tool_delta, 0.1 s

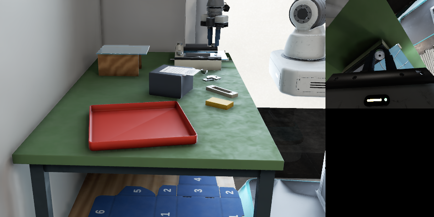R 223 332 1737, 0 100 0, 80 0 -60, 22. Base. Camera 402, 0 34 94, 100 0 0

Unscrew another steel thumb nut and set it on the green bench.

R499499500499500439494
